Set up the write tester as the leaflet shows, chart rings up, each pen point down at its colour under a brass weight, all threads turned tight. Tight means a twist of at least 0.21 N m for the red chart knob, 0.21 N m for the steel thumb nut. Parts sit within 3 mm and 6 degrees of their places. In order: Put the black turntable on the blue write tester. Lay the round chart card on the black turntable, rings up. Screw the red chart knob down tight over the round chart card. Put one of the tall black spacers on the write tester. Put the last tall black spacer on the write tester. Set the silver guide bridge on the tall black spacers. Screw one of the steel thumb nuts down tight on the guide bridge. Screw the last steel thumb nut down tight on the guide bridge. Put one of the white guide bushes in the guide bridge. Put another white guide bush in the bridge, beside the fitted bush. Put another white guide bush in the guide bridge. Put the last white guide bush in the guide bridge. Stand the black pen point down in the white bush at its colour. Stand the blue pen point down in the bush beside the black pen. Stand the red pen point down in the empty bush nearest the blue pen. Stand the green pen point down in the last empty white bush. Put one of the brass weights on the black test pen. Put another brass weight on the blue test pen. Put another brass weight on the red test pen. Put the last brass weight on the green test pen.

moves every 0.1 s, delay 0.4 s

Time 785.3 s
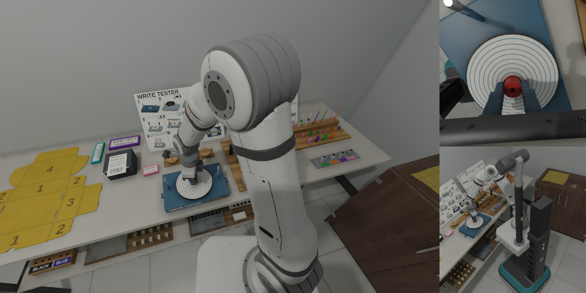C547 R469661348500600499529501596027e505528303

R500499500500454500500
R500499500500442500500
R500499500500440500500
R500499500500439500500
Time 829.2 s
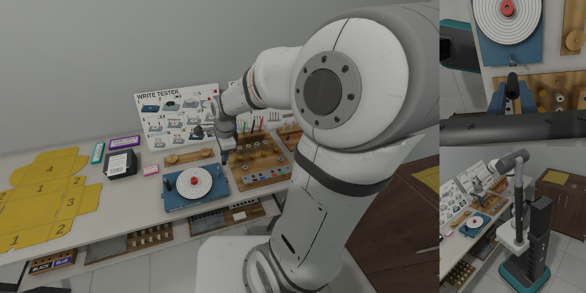C547 R499632356500600499473501596019e527519285

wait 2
R492501499499500500500
R485503498498500500500
R487508499497500499500
R494511500497500499500
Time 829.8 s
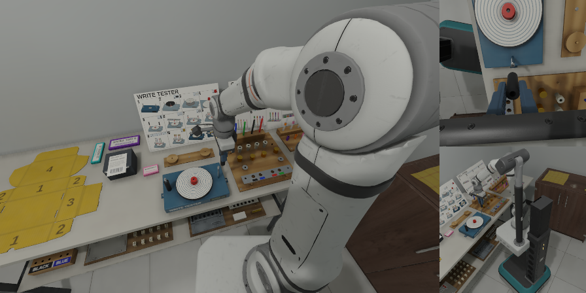C547 R499632356500600499473501596019e527519286

R499512501
R499511501
R500510501
R500510501
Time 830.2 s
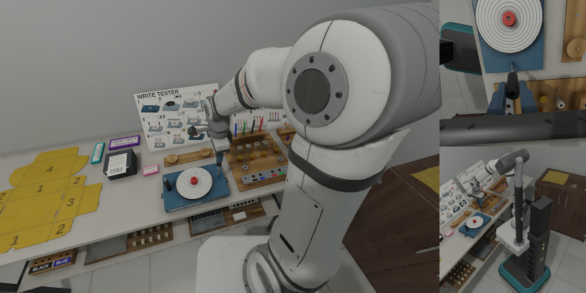C547 R495634356501600496474504596019e524520290

hold
R500502501
hold
hold
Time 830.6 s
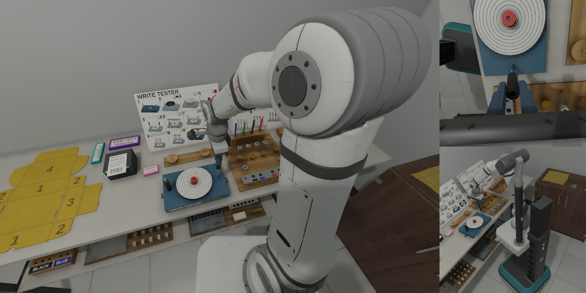C547 R495639356501600495473505596019e523521293

R500505500503500501500
R500511499504500502500
R500517499504500501500
R500522499
R500526499501500500500
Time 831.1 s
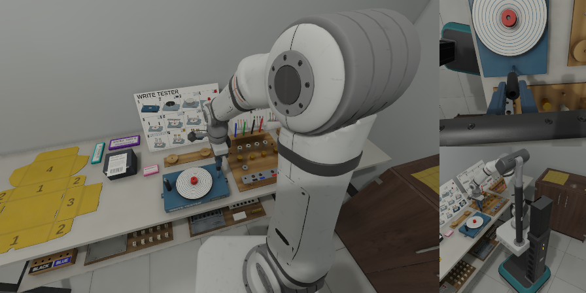C547 R495640356501600495474505596019e523521293

R500527500
R500522500
R500515500
R500508500
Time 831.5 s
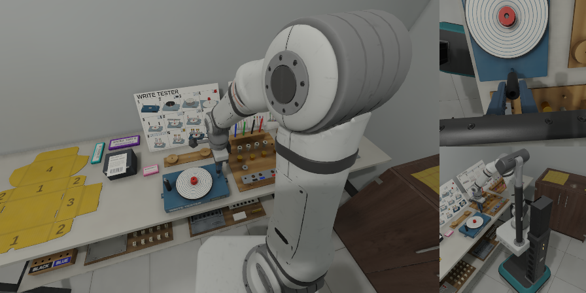C547 R495648356500600499473501596019e521523297

hold
hold
R500500500500500500515
hold
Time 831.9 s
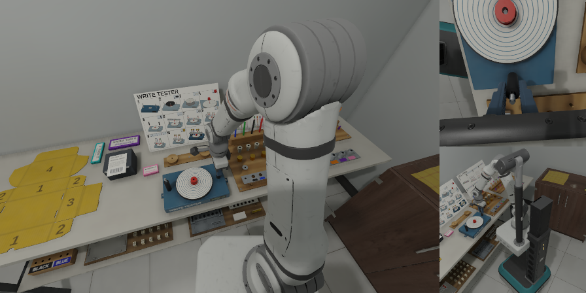C547 R495657356500600500474500596019e519525302

hold
hold
hold
hold
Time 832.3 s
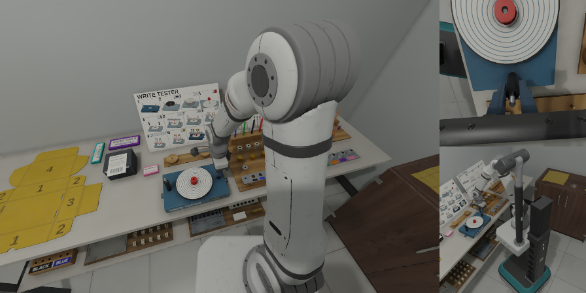C547 R495657356500600500474500596027e519525302

R500489500
R501477500
R504463500
R511458500500500500523
R530473503
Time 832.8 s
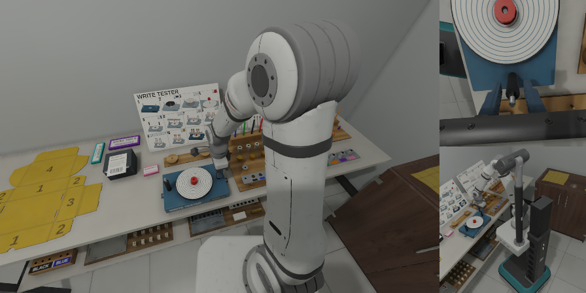C547 R495657356500600500474500596034e519524301

R550495506
R561514508
R562523508
R562529506
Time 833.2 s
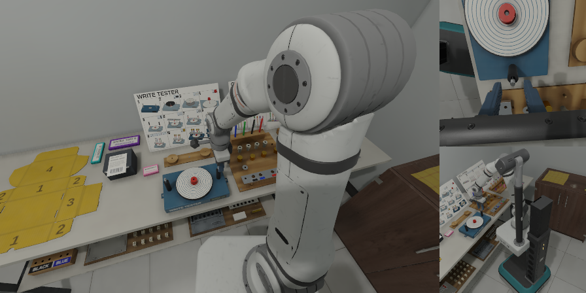C547 R498642356499600500473500596034e525520290

R561530507
R560530507
R556528506
R544523505
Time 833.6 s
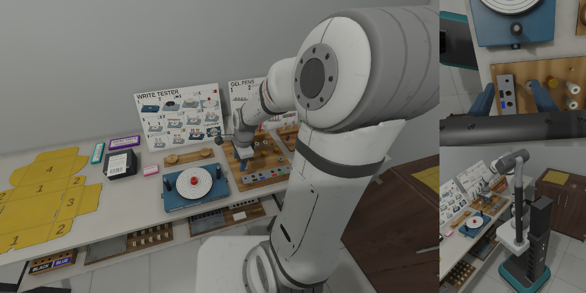C547 R522647359499600500474500596057e532521296

R530516503
R515508502
R506503500500499499500
hold
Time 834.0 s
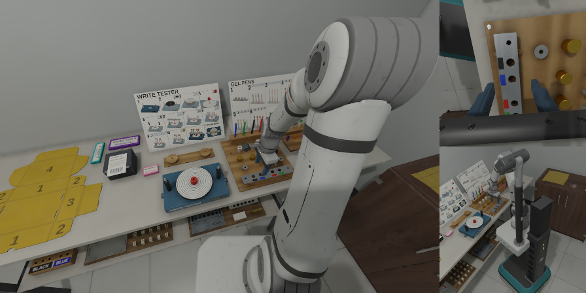C547 R546659361498600500474500596057e540526307

R500500500500500499500
hold
hold
R500507500
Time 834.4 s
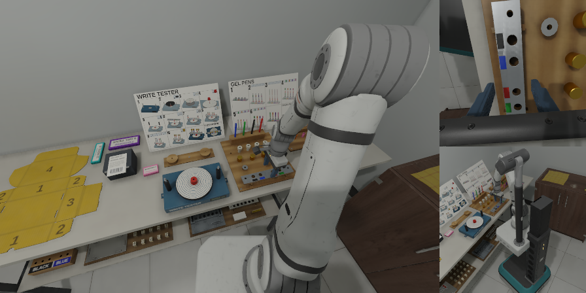C547 R552662362499600500473500596057e542527309

R500514501
R500519501
R500520501
R500519499
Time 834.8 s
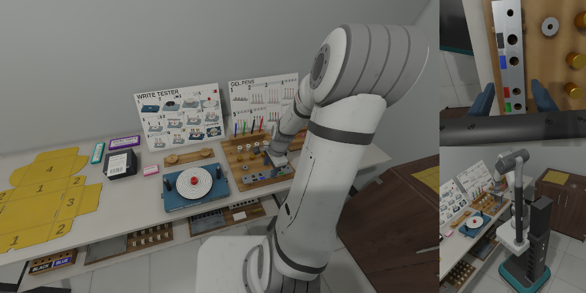C547 R552662362500600500473500596057e542527310

R500515500
R500508500
hold
R500500499
